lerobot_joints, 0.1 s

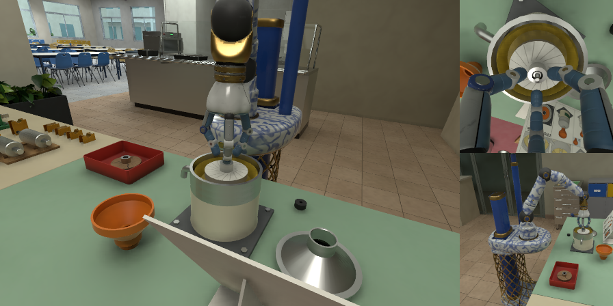R joints -26 23 -5 107 2 50 -71, 470 160 184, 2 0 -100, 0 100 0, 33, tips 0 -23 146, 21 13 147, -22 13 147. Torso joints 555. Base. Camera 893 372 400, -82 -39 -42, -45 89 4
{"j1.pos": -25.9, "j2.pos": 22.7, "j3.pos": -5.4, "j4.pos": 106.7, "j5.pos": 2.4, "j6.pos": 49.8, "j7.pos": -70.7, "grip.pos": 23, "thumb_x.pos": 0.0, "thumb_y.pos": -22.9, "thumb_z.pos": 146.1, "index_x.pos": 21.4, "index_y.pos": 13.2, "index_z.pos": 146.5, "middle_x.pos": -21.8, "middle_y.pos": 13.1, "middle_z.pos": 146.8, "t1.pos": 554.9, "forward.pos": 0.0, "left.pos": 0.0, "turn_left.pos": 0.0}

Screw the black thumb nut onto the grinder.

{"j1.pos": -26.9, "j2.pos": 20.4, "j3.pos": -4.6, "j4.pos": 105.7, "j5.pos": 1.4, "j6.pos": 53.5, "j7.pos": -70.9, "grip.pos": 45, "thumb_x.pos": 0.0, "thumb_y.pos": -40.9, "thumb_z.pos": 146.1, "index_x.pos": 37.4, "index_y.pos": 21.2, "index_z.pos": 146.5, "middle_x.pos": -36.8, "middle_y.pos": 21.1, "middle_z.pos": 146.8, "t1.pos": 554.9, "forward.pos": 0.1, "left.pos": -0.2, "turn_left.pos": 0.0}
